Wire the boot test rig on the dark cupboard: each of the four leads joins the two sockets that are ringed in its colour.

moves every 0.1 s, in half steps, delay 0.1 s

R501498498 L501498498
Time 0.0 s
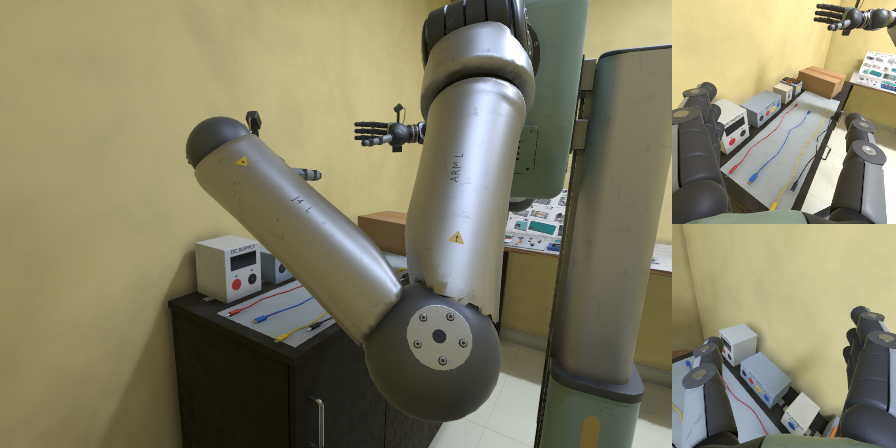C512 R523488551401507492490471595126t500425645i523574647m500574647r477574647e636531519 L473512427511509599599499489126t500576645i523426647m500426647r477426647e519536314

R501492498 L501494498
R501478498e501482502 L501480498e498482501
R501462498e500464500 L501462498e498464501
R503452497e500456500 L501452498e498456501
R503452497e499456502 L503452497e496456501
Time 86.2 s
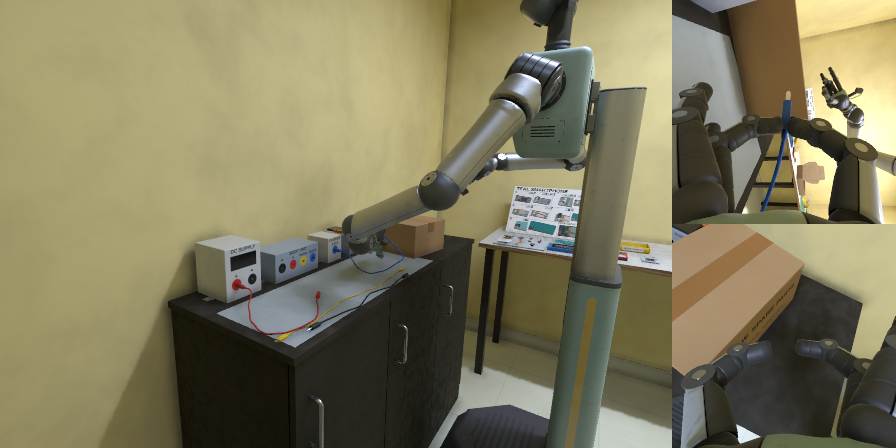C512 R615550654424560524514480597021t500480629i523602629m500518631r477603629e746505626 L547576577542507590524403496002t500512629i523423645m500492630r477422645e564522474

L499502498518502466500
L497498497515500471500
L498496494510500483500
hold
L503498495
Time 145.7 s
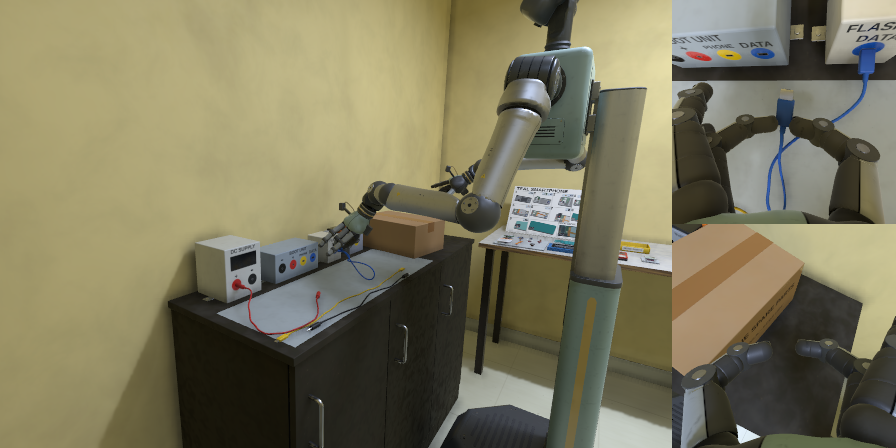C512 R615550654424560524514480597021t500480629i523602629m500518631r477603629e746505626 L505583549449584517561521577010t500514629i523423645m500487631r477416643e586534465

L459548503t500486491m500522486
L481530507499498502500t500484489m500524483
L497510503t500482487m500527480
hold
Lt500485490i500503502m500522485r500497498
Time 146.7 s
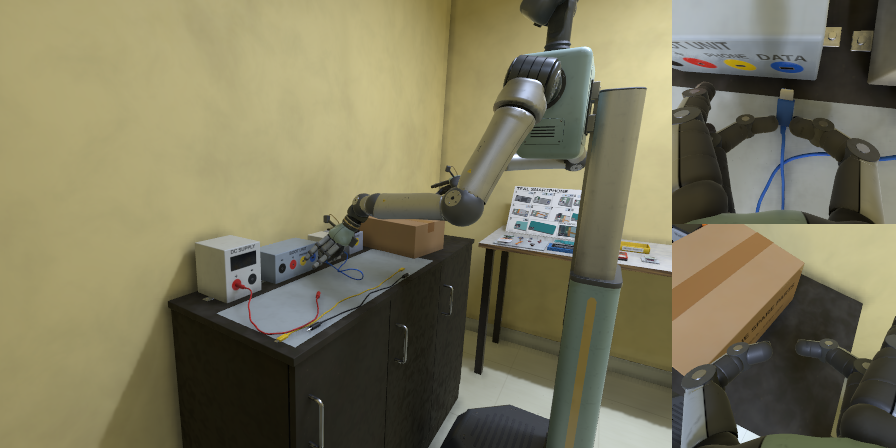C512 R615550654424560524514480597021t500480629i523602629m500518631r477603629e746505626 L495593548448585510555524580010t500514630i523425646m500487631r477416643e579532470

L493494504487490475500
L494494502487490475500
L494494502487492475500r500494496
L496494501490494480500
hold
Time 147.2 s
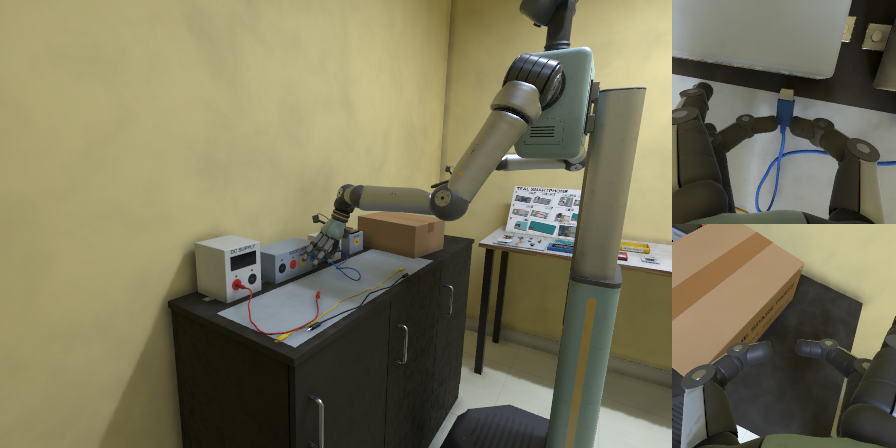C512 R615551654424560524514480597021t500480629i523602629m500518631r477603629e746505626 L493592548468595496554522581010t500514630i523423645m500487631r477417644e576531489

hold
L501500498500500500500
L501498498
R501500498497502505500
R501500498492504515500
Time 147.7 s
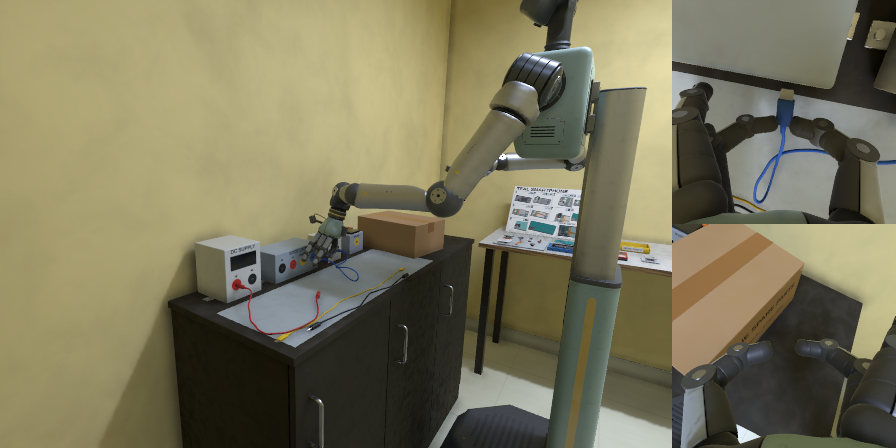C512 R615550654424560524514480597021t500480629i523602629m500518631r477603629e746505626 L493591549472596493554521582010t500514630i523423645m500487631r477416643e575530492

R501500498489506522500
R503500497488508524500
R503500497491508519500
R501500498494504510500
L499500498
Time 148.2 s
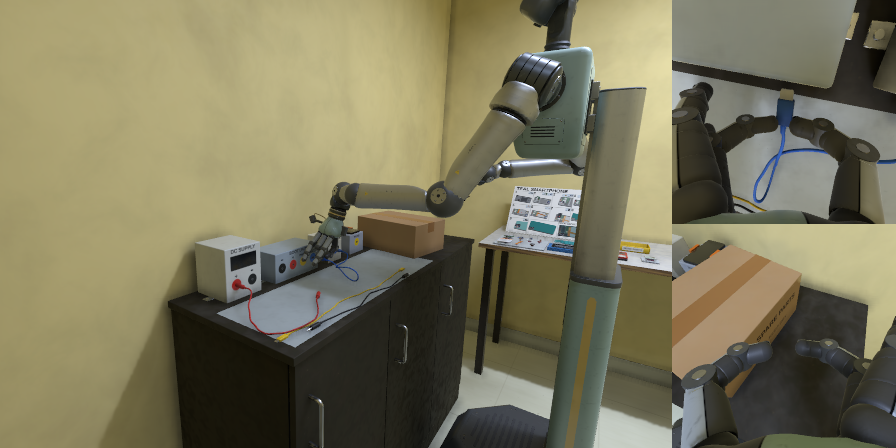C512 R615551654416549524522492597021t500480629i523602629m500518631r477603629e749510616 L493591549472596493554521582010t500514630i523423645m500487631r477416643e575530492

hold
hold
hold
hold
R500496494
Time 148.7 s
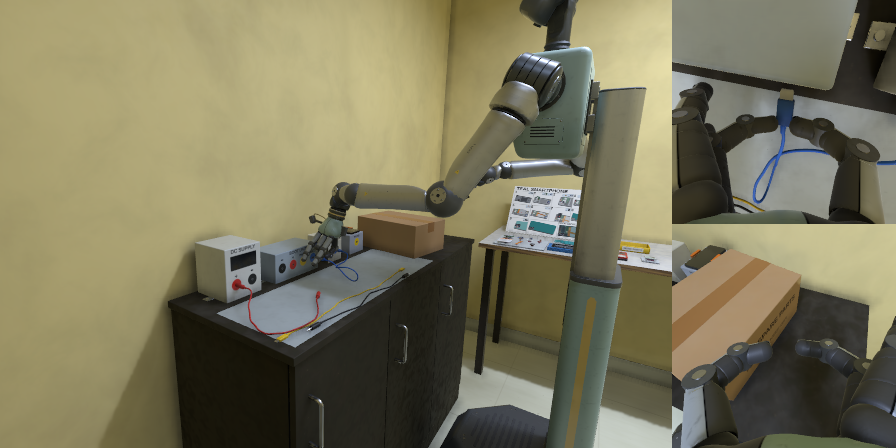C512 R615551654415548523523493597021t500480629i523602629m500518631r477603629e749510616 L493592549472596493554521582010t500514630i523423645m500487631r477416643e574530492

hold
hold
hold
R477498500500498500500
R451498501499496498500
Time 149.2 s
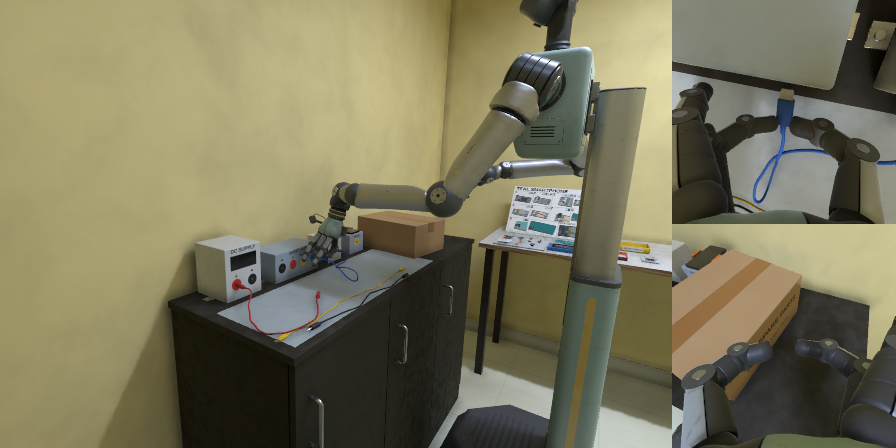C512 R614551654415548523523493597021t500480629i523602629m500518631r477603629e749510615 L493592549472596493554521582010t500514630i523423645m500487631r477416643e574530492

R428498503500492494500 Lm500516491
R416498502500488492500
R412496503500488492500
R413496501500490494500
R431496498501492496500
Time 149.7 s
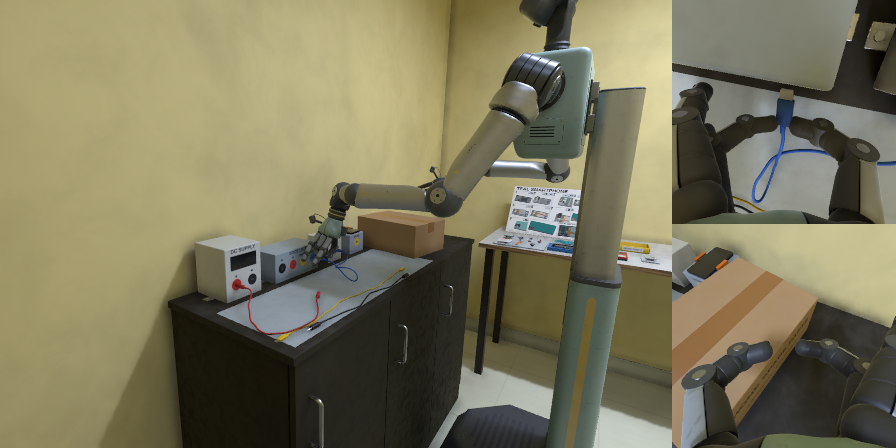C512 R593550655417553516514492599021t500480629i523602629m500518631r477603629e730518627 L493592549472596493554521582010t500514629i523423645m500487632r477416643e574530492

R448494498499494496500
R475496499
hold
hold
hold
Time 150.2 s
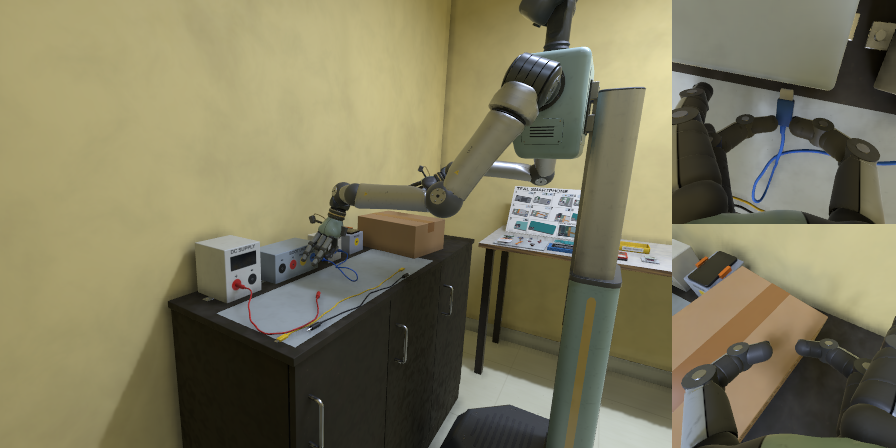C512 R583550655417555513510492599021t500480629i523602629m500518631r477603629e718521632 L493592549472596493554521582010t500514629i523423645m500487632r477416643e575530492

hold
hold
R500500500
hold
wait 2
L498500501497500497500
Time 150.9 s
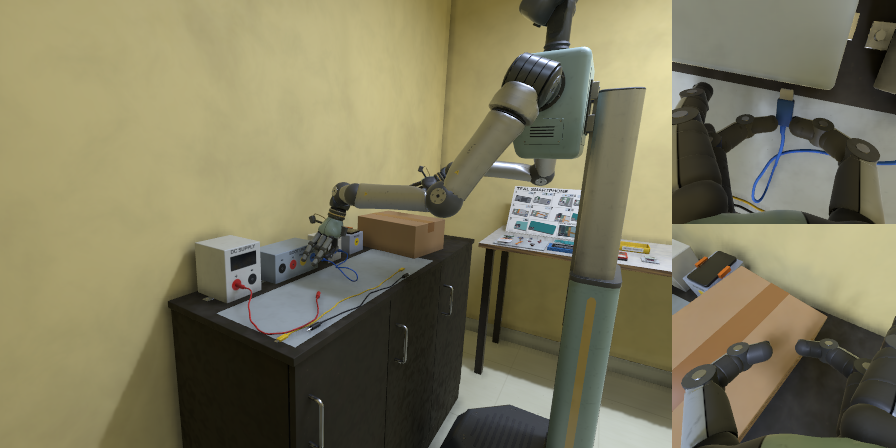C512 R583551656417555513510492599021t500480629i523602629m500518631r477603629e717521632 L493592549472596493554521582010t500514629i523423645m500487632r477416643e575530492

L494502502496500495500
L490500503498500494500
L492500500499500496500
hold
L499498498
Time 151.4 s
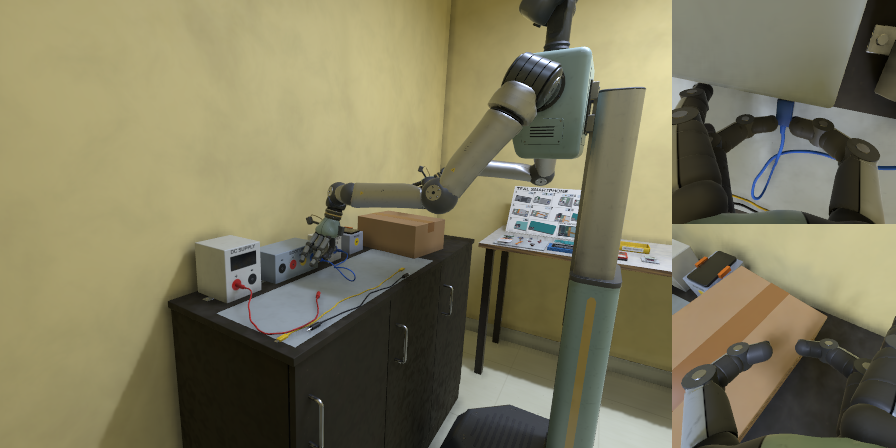C512 R583551656417555513510492599021t500480629i523602629m500518631r477603629e717521632 L491592549476597491555521581010t500514629i523423645m500487632r477416643e572528495

hold
hold
L502500499
L502500501
hold
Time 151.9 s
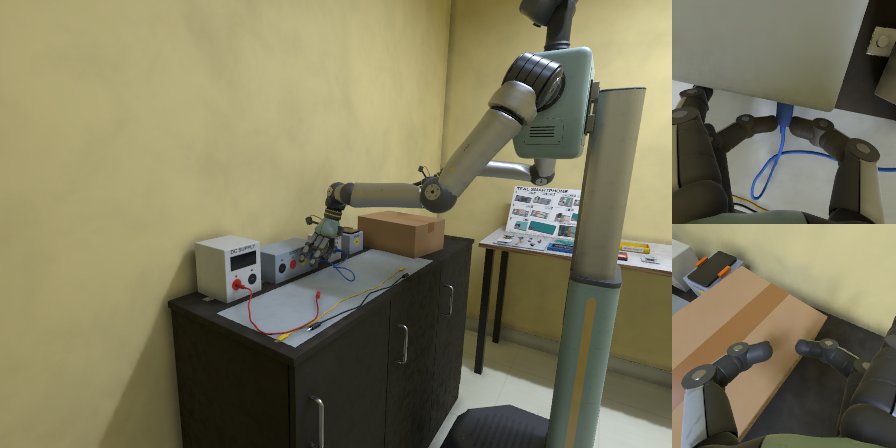C512 R583551656417555513510492599021t500480629i523602629m500518631r477603629e718521632 L491592550476597491555521581010t500514629i523423645m500487632r477416643e572528496

L501498502
L500498500
hold
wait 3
L503496497
hold
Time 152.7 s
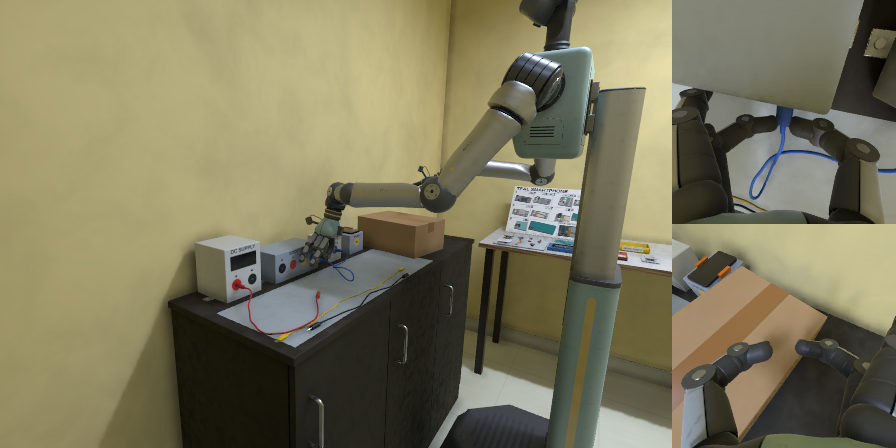C512 R583551656417555513510492599021t500480629i523602629m500518631r477603629e718521632 L491592550476597491555521581010t500514629i523423645m500487632r477416643e571528496

L501498498
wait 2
L500498500
L498498501
L496498501
L496498501
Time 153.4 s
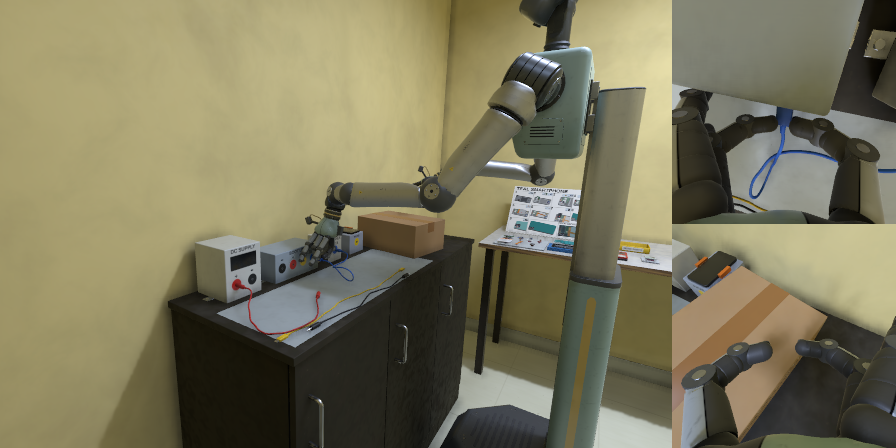C512 R583551656417555513510492599021t500480629i523602629m500518631r477603629e718521632 L491592550476597491555521581010t500514629i523423645m500487632r477416643e571528496

L498498501500500500500
L498496501
Lt500487491m500520488
L498498501t500485489m500523485
Lt500483487m500526482
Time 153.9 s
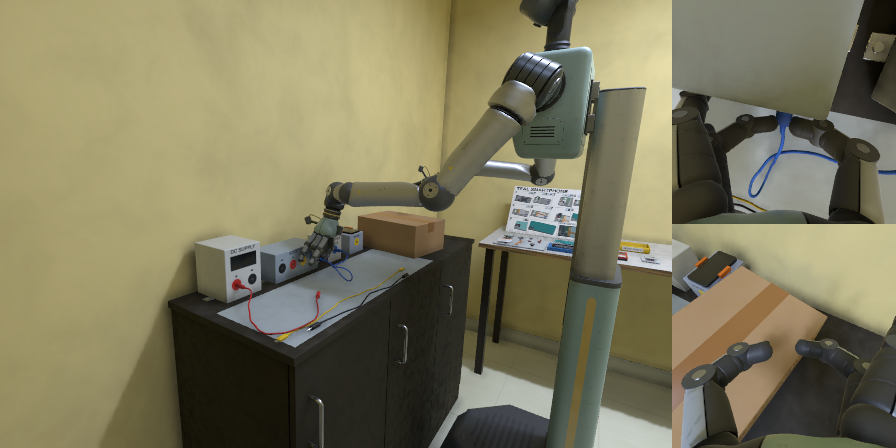C512 R583550656417555513510492599021t500480629i523602629m500518631r477603629e717521632 L490592551476597491555521581010t500514629i523423645m500487632r477416643e571527497

Lt500481486m500528479
Lt500479483m500532474
L496498501500498500500
L496498501500496500500
L494496502500496500500
L492496502500496500500
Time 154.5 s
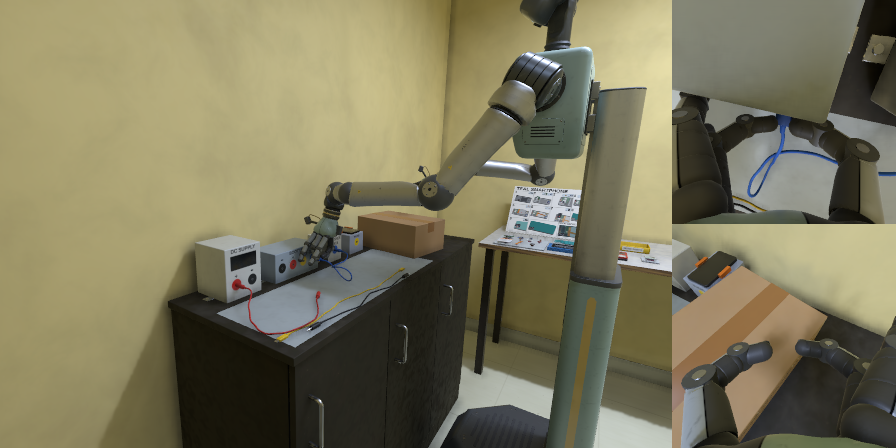C512 R583550656417555513510492599021t500480629i523602629m500518631r477603629e717521632 L490592551476597490554521582010t500514629i523423645m500487632r477416643e570527497

L492498502
L492498502502496501500
hold
hold
L492496500500498500500
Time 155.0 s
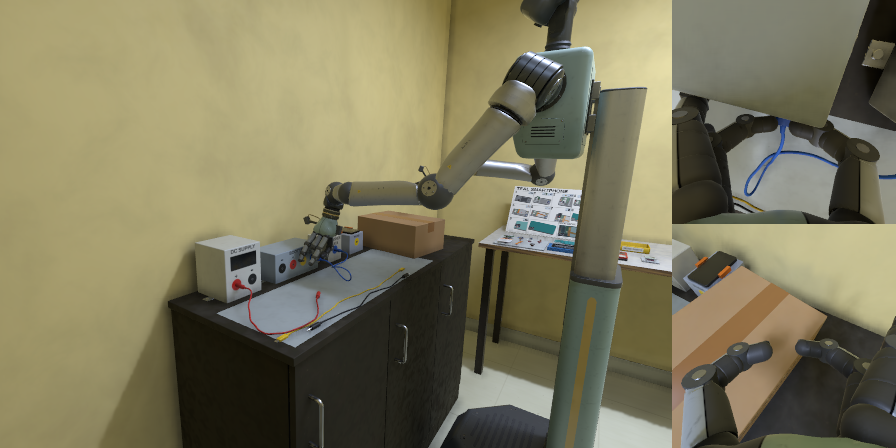C512 R583550656417555513510492599021t500480629i523602629m500518631r477603629e717521632 L490592551476597490552521583010t500514629i523423645m500487632r477416643e570526498

hold
hold
L492496500
L488496503501496502500
L487496506501494502500
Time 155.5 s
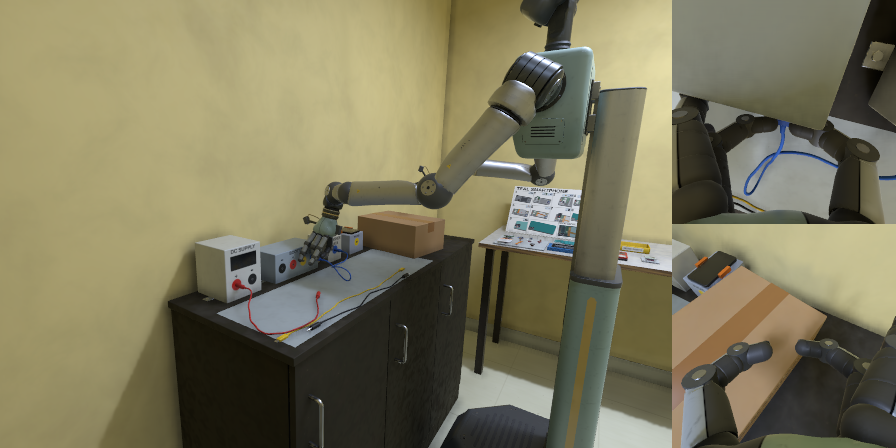C512 R583550656417555513510492599021t500480629i523602629m500518631r477603629e717521632 L489592551477597489551521583010t500514629i523423645m500487632r477416643e569526499

L486496504502494499500
L486496504
Lt500479484m500532472
hold
hold
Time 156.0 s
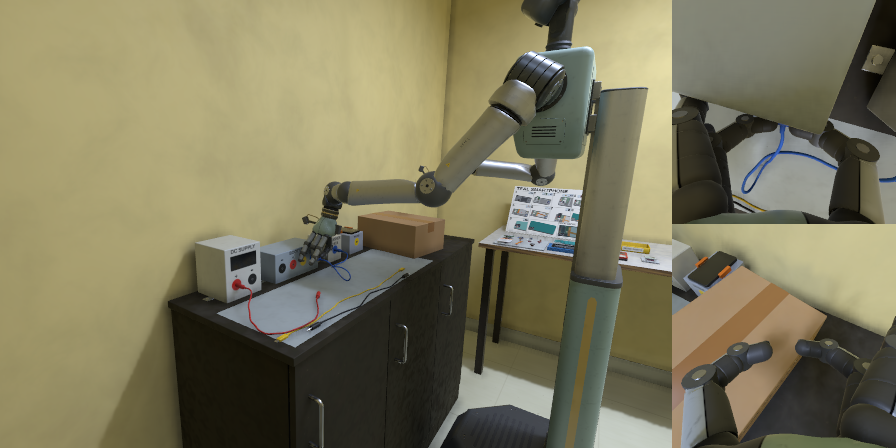C512 R583550656417555513510492599021t500480629i523602629m500518631r477603629e717521632 L489592552477597489549521584010t500514629i523423645m500486632r477416643e568525500

L494496500
L498498499
L501498498
L503498495
hold
hold
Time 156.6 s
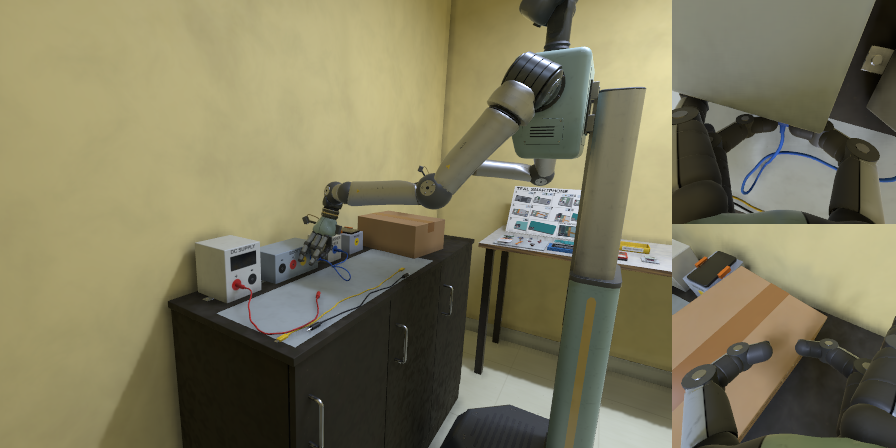C512 R583551656417555513510492599021t500480629i523602629m500518631r477603629e717521632 L489592552477597489549521585010t500514629i523423645m500486632r477416643e570526499

hold
hold
L501498498t500488493m500519488r500498499
L501496498t500499500m500501500r500499500
L507486494t500501500m500499500
L512476491501500502500
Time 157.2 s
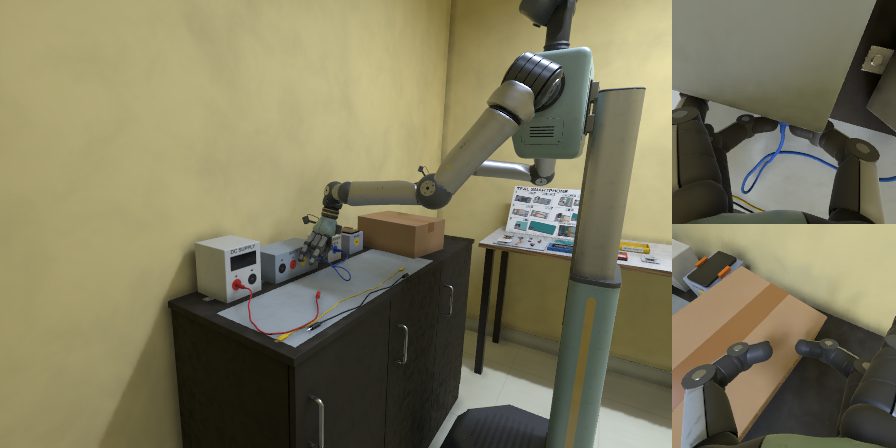C512 R583551656417555513510492599021t500480629i523602629m500518631r477603629e718521632 L490591551477597489549521585010t500514630i523423645m500486632r477415643e570526499

R501498498 L515476488507502511500t500502500m500498500r500501500
L519482485516504521500t500503500i500492496m500497500r500494496
L519486485519504524500t500506499i500486492m500495499r500488492e538528434
L517486485519504524500t500507499i500484490m500494499r500488491e533520431
L517486485519506524500i500487491m500496499r500491493e532514429
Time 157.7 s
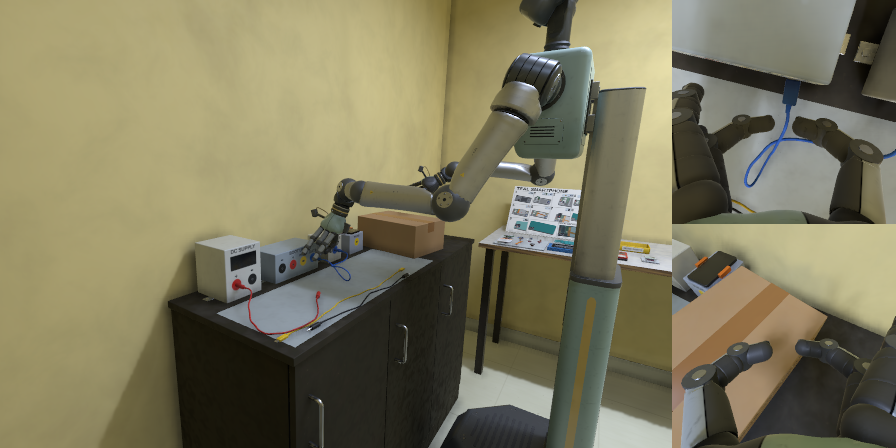C512 R583550656417555513510492599021t500480629i523602629m500518631r477603629e718521632 L493586549463593501548518586018t500518629i523414641m500483631r477407637e578532488

L517488487518506522500t500503500i500490493r500493494e529510432
L512490492512504513500r500492493
Li500496497
Li500496497r500496496
Lr500496496
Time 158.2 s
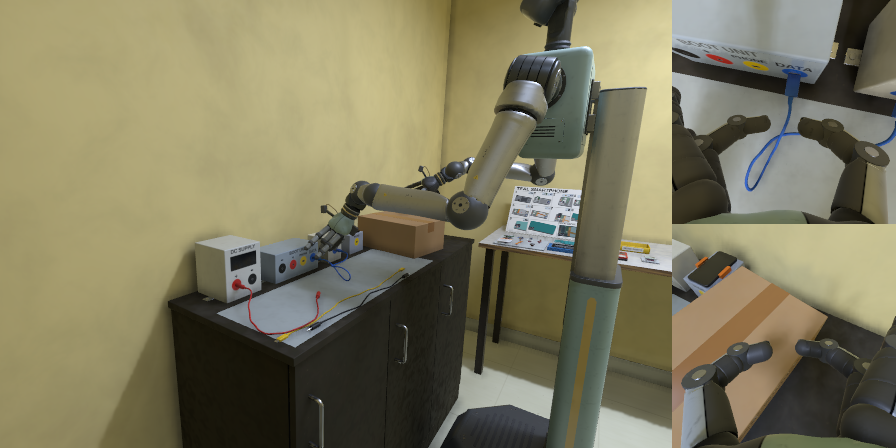C512 R583550656417555513510492599021t500480629i523602629m500518631r477603629e717521632 L496584547452587512549515586025t500522629i523401632m500480631r477401632e584535474

Li500497498
Lr500496496
L496504501504500501500
L483514507514500505500
L474522511521500507500
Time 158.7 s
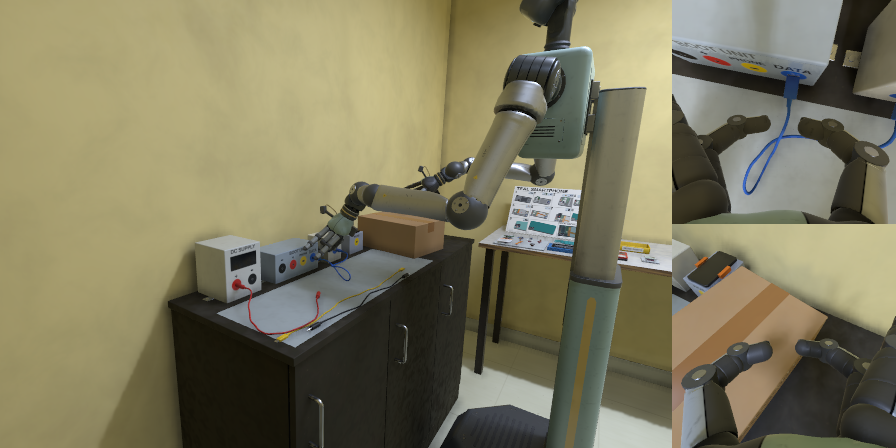C512 R583550656417555513510492599021t500480629i523602629m500518631r477603629e717521632 L494586548451586515549512587025t500523629i523397629m500480631r477401633e584535474

L471526514525500508500r500496496
L476528511527500507500
L486530504522500506500
L496526499516500506500r500496496
hold
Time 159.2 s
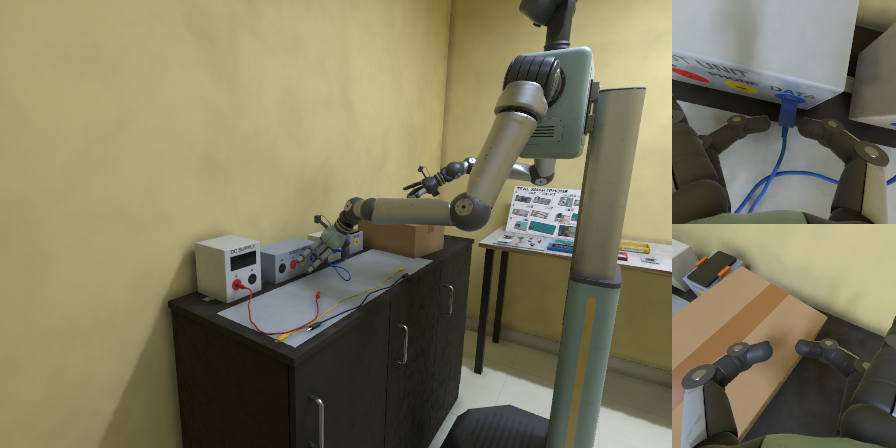C512 R583551656417555513510492599021t500480629i523602629m500518631r477603629e717521632 L488593551447579531548497588025t500523629i523397629m500480631r477402633e585536474

hold
Lr500496496
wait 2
Lt500498500m500502500
Lt500495500m500505500
Lm500505500
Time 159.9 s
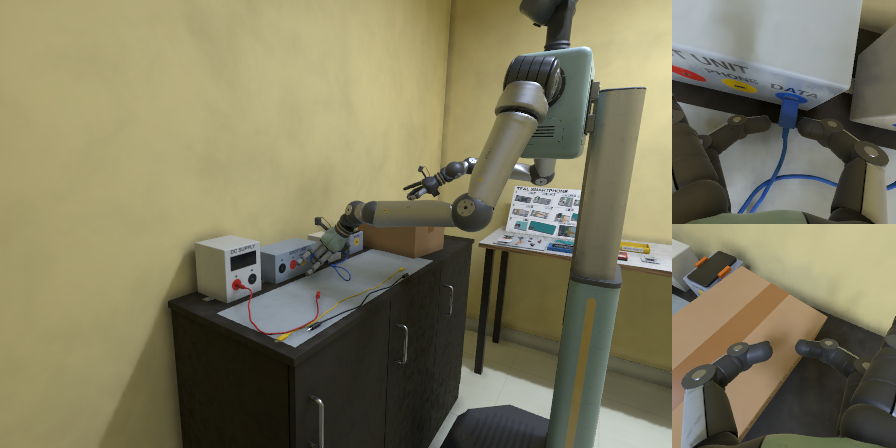C512 R583551656417555513510492599021t500480629i523602629m500518631r477603629e717521632 L488594551447578533548496588024t500522629i523397629m500480631r477402633e586536473

Lt500496500m500505500
Lt500497500m500505500
Lt500497500m500505500
Lt500501499m500501499
Lt500493495i500502501m500513492r500497497
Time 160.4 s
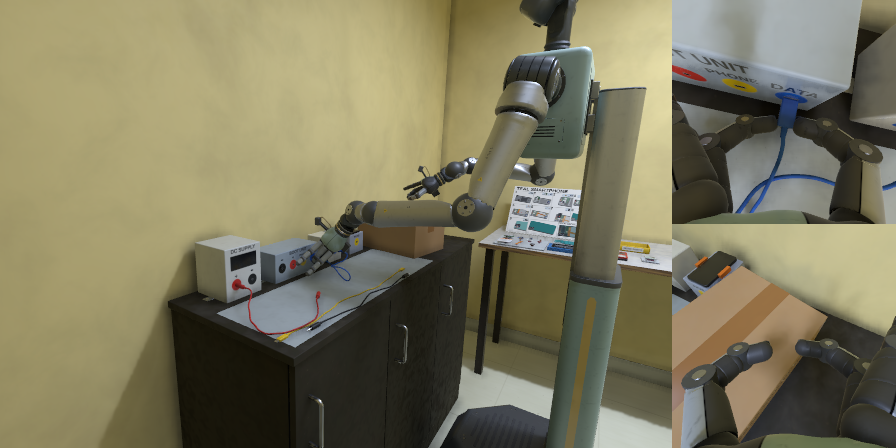C512 R583551656417555513510492599021t500480629i523602629m500518631r477603629e717521632 L489594551447578533548496588013t500517629i523397629m500487631r477402633e586536473

Lt500485490i500505504m500524482r500499500
Lt500480486i500506505m500529476r500503502
Li500506505m500528478r500505504
Lt500479486i500506505m500529477r500506505
Li500507505r500507505
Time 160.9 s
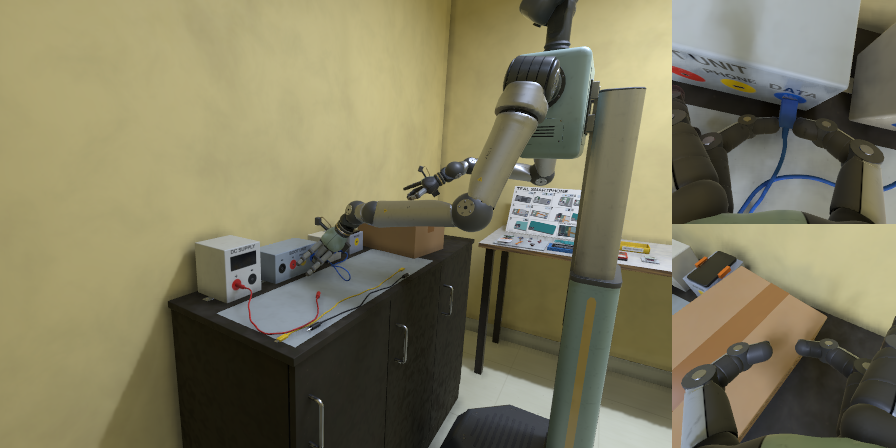C512 R583551656417555513510492599021t500480629i523602629m500518631r477603629e717521632 L489594551447578533548496588011t500517628i523404635m500489629r477405636e586536473

Li500507504r500504503
Lt500479485i500507504r500503502
L499498498i500507504m500530476
L496498499500504500500i500507504
L492496502500508500500i500507504
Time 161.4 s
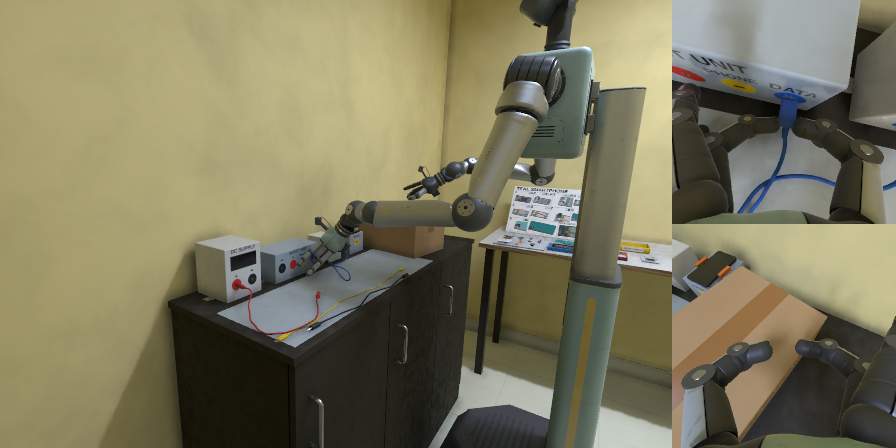C512 R583551656417555513510492599021t500480629i523602629m500518631r477603629e717521632 L489594551447578533548496587010t500517629i523415642m500489630r477412640e586536473

L490494503
L489494505502502499500r500501501e485494504
L489494505
Li500501500r500500499
L491494505501500502500
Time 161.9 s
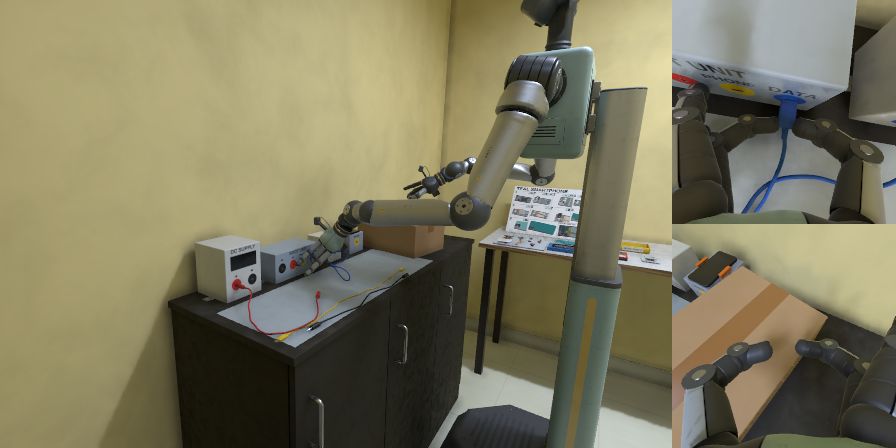C512 R583550655417555513510492599021t500480629i523602629m500518631r477603629e717521632 L488594551449578535552496585010t500517628i523420645m500489630r477413641e585535473

hold
Li500502501
hold
L494494502
L499494498
L501496498
L503496497
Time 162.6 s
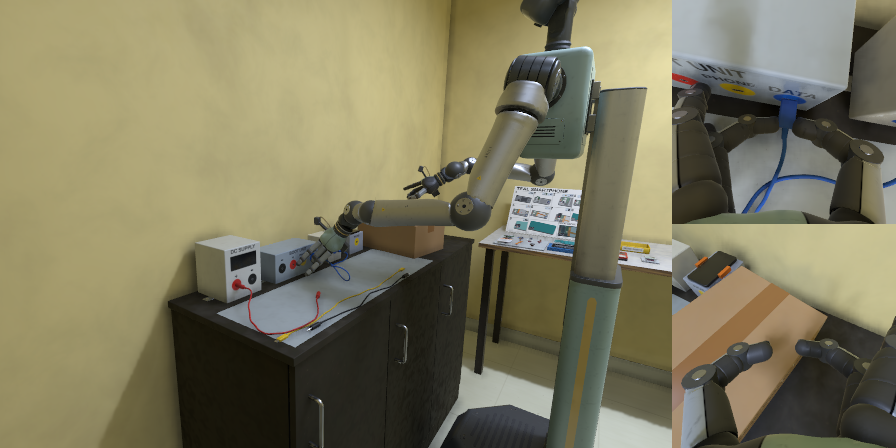C512 R583551656417555513510492599021t500480629i523602629m500518631r477603629e717521632 L488594551448578535552496585010t500517629i523421645m500489630r477416643e585535473

hold
hold
R529498498503500497500 Lt500483489m500524483r500496497
R557498497505502496500 L505494495t500494497i500501500m500509496r500498499
R580496497509504494500e572464497 L513476480501502502500t500501500i500499500m500501500r500499500
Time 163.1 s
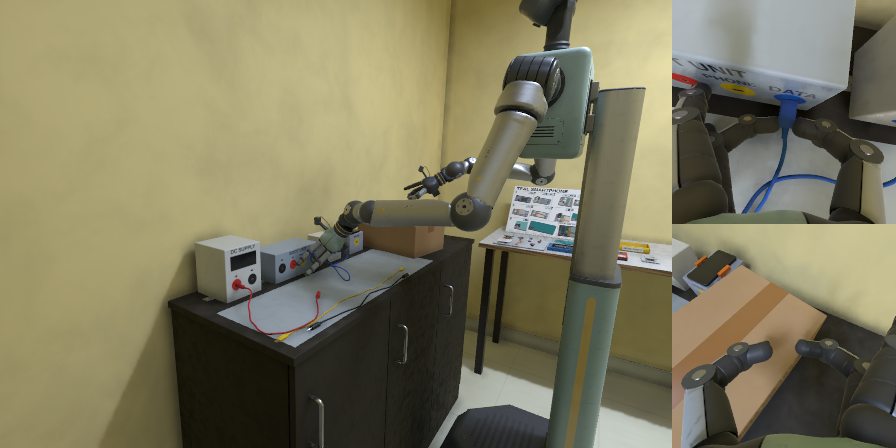C512 R585551656418555513510491599021t500480629i523602629m500518631r477603629e719520632 L488594551448578535552496585010t500517629i523422645m500489630r477417643e585535472

R593498498511506493500e581454494 L521458461501506504500i500499500m500499500
R596496496511506493500 L521454440505514511500t500500499
R594498495510506491500 L516466431507524519500t500502500i500493496m500495500r500494496
R580498497509504494500 L508478429507530519500t500503500i500487493m500494500r500490493
R563500497505502496500 L501484427507532517500t500502500i500486492r500487491
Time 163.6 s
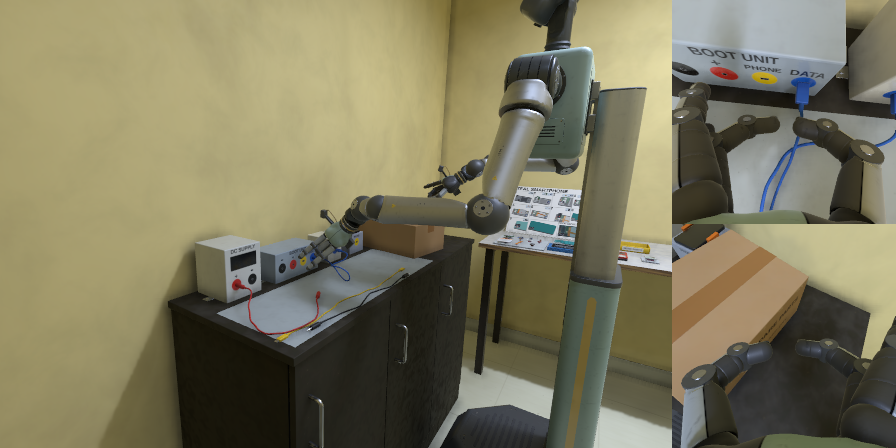C512 R609550655422559522514482597021t500480629i523602629m500518631r477603629e741508629 L492585540446573543560498580013t500518629i523420644m500488630r477415643e591535459

R533500499501502498500 L499488430506534515500i500488492r500488491e496464426
L499490428503534512500r500491493
R500498500 L499492430499536511500i500495496r500495495
L498492432498536507500t500499500i500496496
L498490432495536505500i500496496r500497497
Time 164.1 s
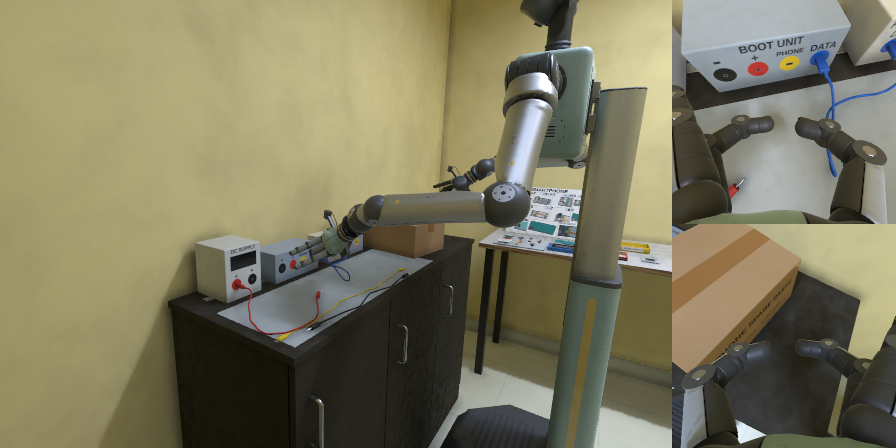C512 R617551655424560524515480597021t500480629i523602629m500518631r477603629e748503626 L492582521454564561582505557019t500520629i523403634m500483631r477400632e590525440

L498490430490536503500r500498498
L499494434488534501500i500493493
L497494437485532500500
L497500435483532498500
L498510438481530497500i500496496r500495496
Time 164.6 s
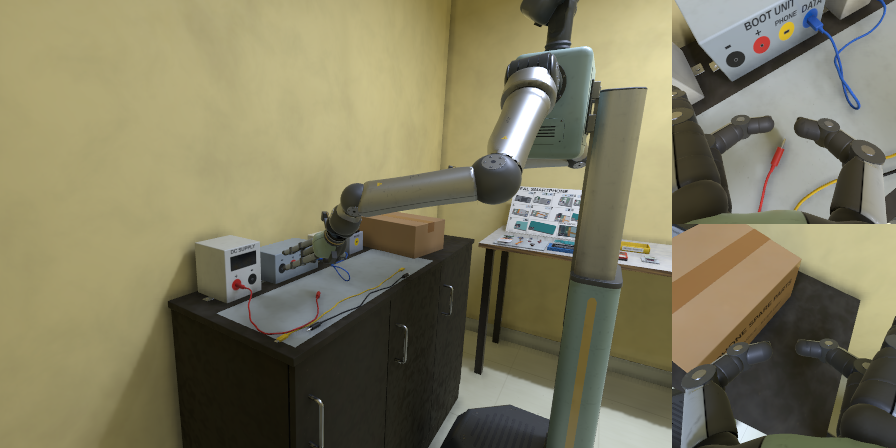C512 R617550655424560524515480597021t500480629i523602629m500518631r477603629e748503626 L491580503474568568596511527018t500519629i523402633m500483631r477402634e578511431

L498526440479530498500i500496496
L498542449479528498500
L499554465483522498500i500496496r500497497
L502554483490516501500
L502534493r500498498
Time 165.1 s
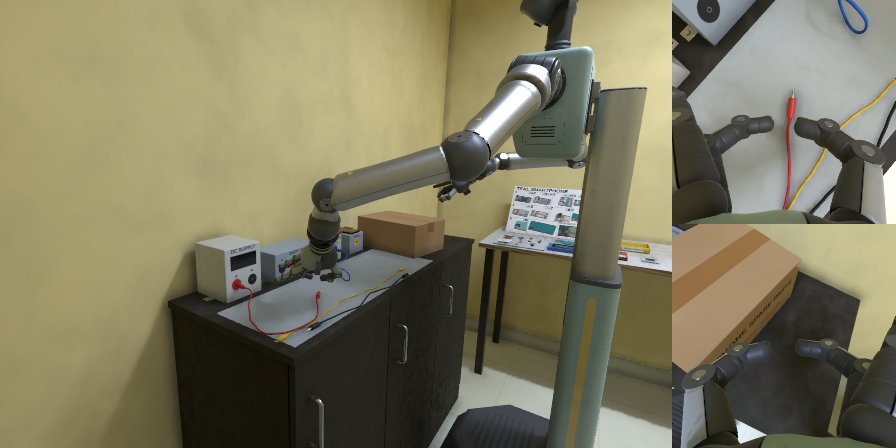C512 R617550655424560524515480597021t500480629i523602629m500518631r477603629e748503626 L490589488492580560599511499018t500519629i523401633m500483631r477399631e563502437

L501510498r500497497
Li500496496
hold
hold
hold
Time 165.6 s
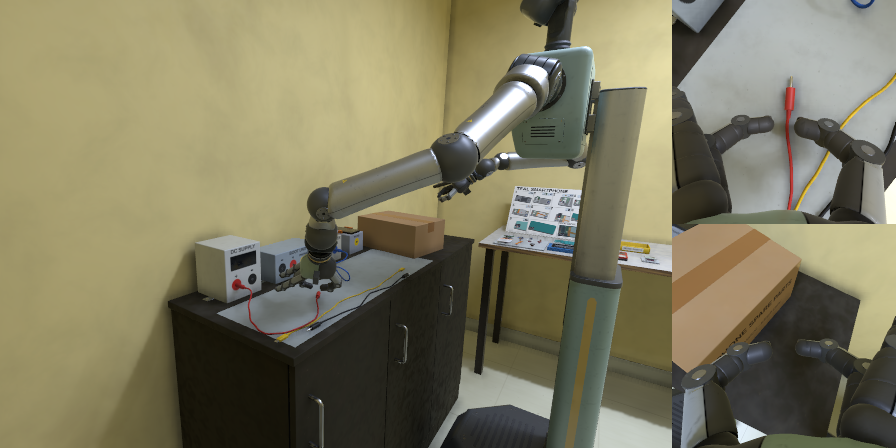C512 R617550655424560524515480597021t500480629i523602629m500518631r477603629e748503626 L490594487493581559599512495018t500519629i523402633m500483631r477400631e561502440

R502500501 L502500501i500496496
R504500501 L503498503
hold
hold
Li500496496
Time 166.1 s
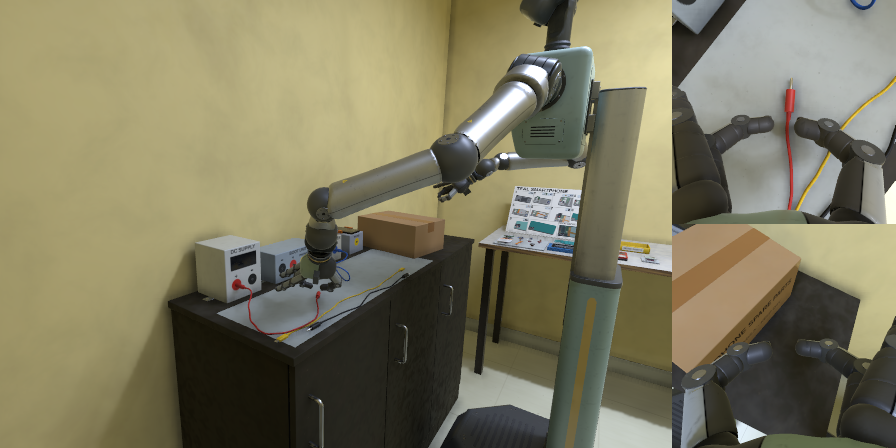C512 R618551655424560524515480597021t500480629i523602629m500518631r477603629e748503626 L490594488493581559599512495018t500519629i523402633m500483631r477400631e561503440

hold
L503510503500502500500
L503532510500504500500
L503540512i500496496
L502530506
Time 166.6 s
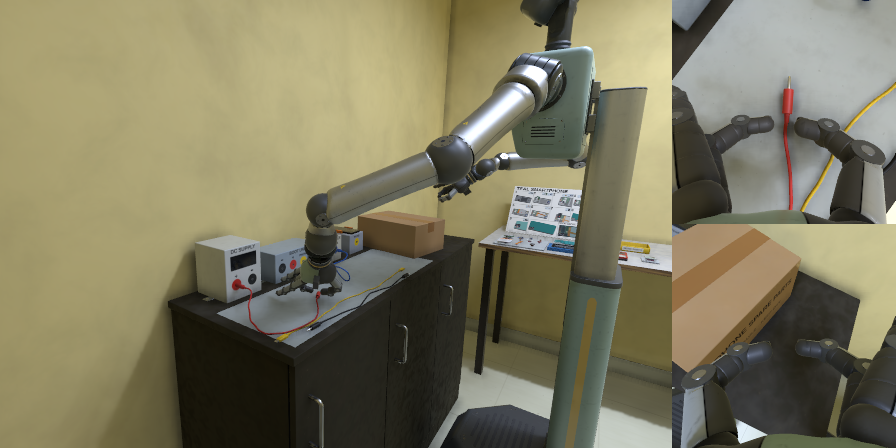C512 R618551655424560524515480597021t500480629i523602629m500518631r477603629e748503626 L491599489495581559599511493018t500519629i523402634m500483631r477400631e560504444

L502518501
hold
Li500496496
Lt500501501
hold
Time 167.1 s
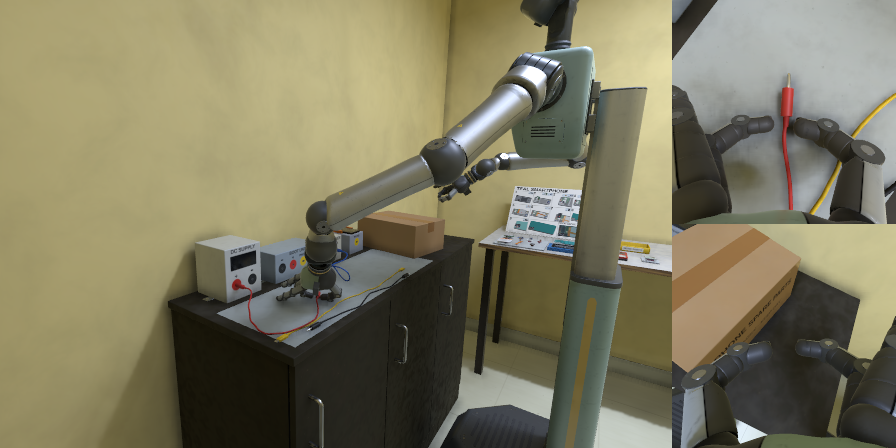C512 R618551655424560524515480597021t500480629i523602629m500518631r477603629e748503625 L491602490495581559599512493018t500518628i523403634m500483631r477400631e558505448

Lt500498501i500495495m500503500r500498498
Lt500496501m500505500
Lm500505500
Lt500496500m500505500r500497497
Lt500497500m500505500
Lt500497500m500505500
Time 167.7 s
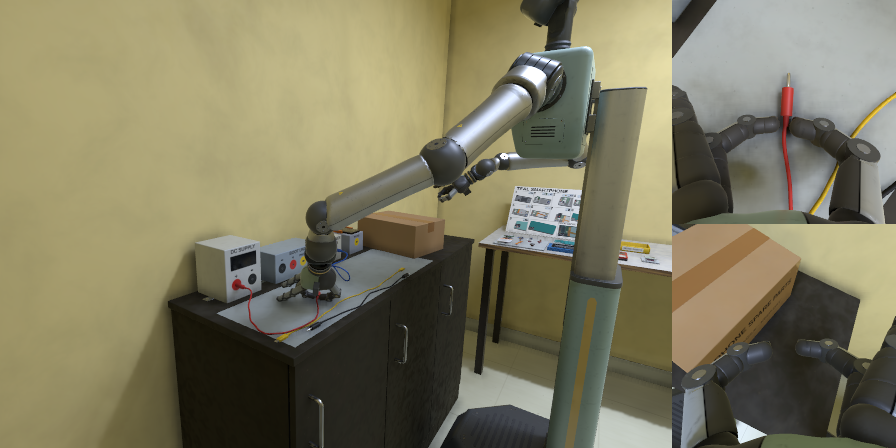C512 R618551655424560524515480597021t500480629i523602629m500518631r477603629e748503626 L491602490495581559599512493008t500514628i523403634m500489631r477401632e558505448

Lt500497501m500505500
Lt500497501m500505500
Lt500496501
Lt500500499m500502499
Lt500497498i500497498m500506496r500499499
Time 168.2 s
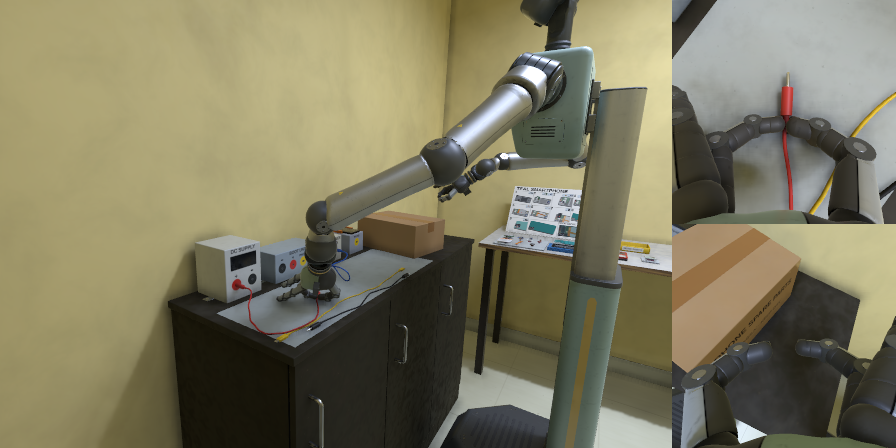C512 R618551655424560524515480597021t500480629i523602629m500518631r477603629e748503626 L491602490494581559599512493000t500511629i523402634m500493632r477401632e558505448

Li500501501m500507496r500502502
Li500504503r500504503
Li500505504r500505503
Li500505503r500505504
Li500504503r500507505
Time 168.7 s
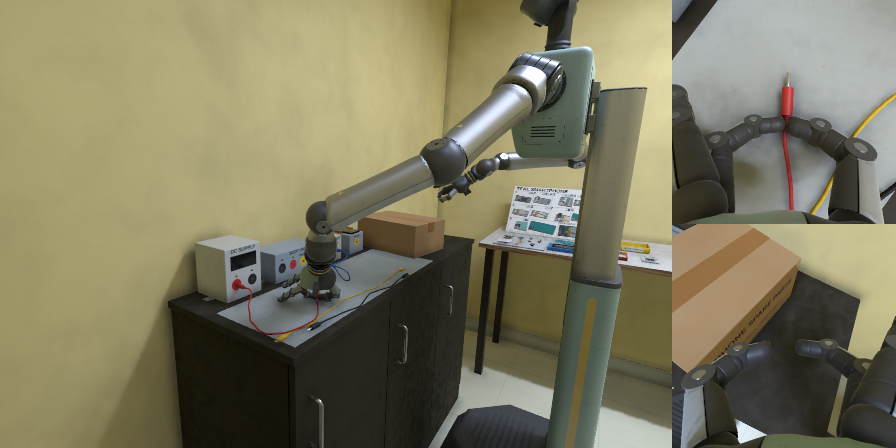C512 R618551655424560524515480597021t500480629i523602629m500518631r477603629e748503626 L491602490494581559599512493000t500512629i523406637m500494631r477404635e558505448

Li500504503
L504496499t500492496m500513492r500503502
L504490501t500492495i500498499m500514491
L504484501t500491495i500496497
L504480501t500490494m500515490r500502501
L504468499502494499500m500516489r500503502
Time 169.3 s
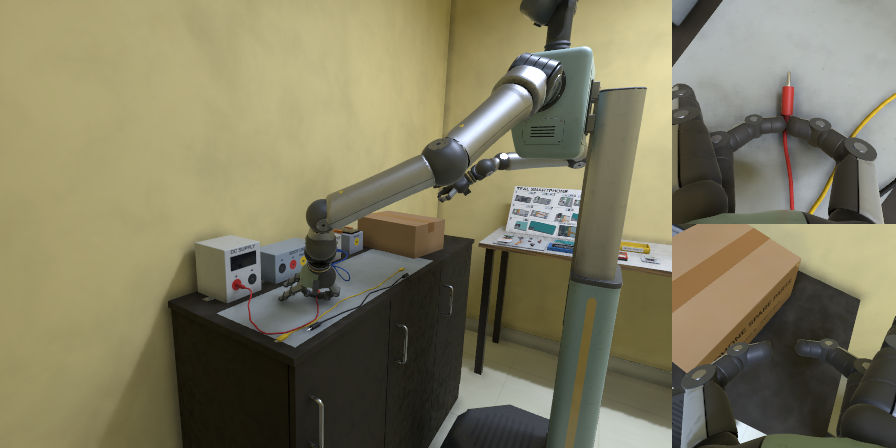C512 R617551655424560524515480597021t500480629i523602629m500518631r477603629e748503626 L490600490494581559599512493000t500512629i523408638m500494631r477407637e559505446

L504450501502482499500t500489493i500500499m500517488r500505503
L505440505499474498500i500502501r500507504
L504434514500468500500i500502501r500507504
L502440529502464499500r500507504
L500454539502462499500i500498499r500506503
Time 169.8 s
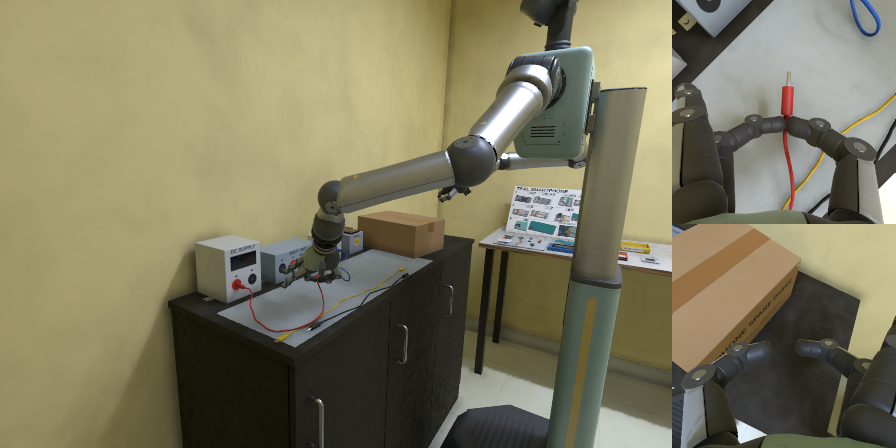C512 R618551655424560524515480597021t500480629i523602629m500518631r477603629e748503625 L491588491485581557599511511000t500511629i523413641m500494631r477415641e569504433

L499468548502462499500
L498482554501462498500
L496490555501462498500r500503501
L496496555502464499500t500488492m500519486r500502501
L496500555502464499500t500489493m500517488
